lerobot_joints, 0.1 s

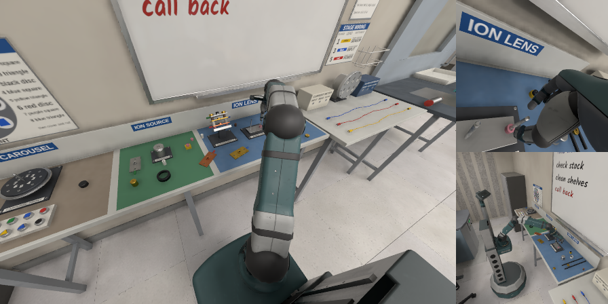R joints 37 35 69 39 7, 625 -402 98, 5 5 -100, 74 -68 0, 22, tips 15 21 124, 15 70 125, 6 45 65. Torso joints 460. Base. Head -27 44. Camera 13 135 566, 64 -33 -69, -46 -89 0
{"j1.pos": 37.0, "j2.pos": 34.5, "j3.pos": 69.1, "j4.pos": 39.2, "j5.pos": 7.0, "grip.pos": 23, "thumb_x.pos": 15.3, "thumb_y.pos": 20.8, "thumb_z.pos": 124.3, "index_x.pos": 14.9, "index_y.pos": 70.3, "index_z.pos": 125.1, "middle_x.pos": 6.5, "middle_y.pos": 44.8, "middle_z.pos": 64.8, "t1.pos": 459.7, "forward.pos": 0.0, "left.pos": 0.0, "turn_left.pos": 0.0, "pan.pos": -27.2, "tilt.pos": 43.8}

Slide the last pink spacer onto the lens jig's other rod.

{"j1.pos": 35.3, "j2.pos": 31.6, "j3.pos": 66.4, "j4.pos": 44.8, "j5.pos": 7.1, "grip.pos": 35, "thumb_x.pos": 15.3, "thumb_y.pos": 12.9, "thumb_z.pos": 124.1, "index_x.pos": 15.3, "index_y.pos": 80.3, "index_z.pos": 125.1, "middle_x.pos": 6.5, "middle_y.pos": 42.8, "middle_z.pos": 72.8, "t1.pos": 459.7, "forward.pos": 0.1, "left.pos": 0.0, "turn_left.pos": 0.0, "pan.pos": -27.2, "tilt.pos": 43.8}
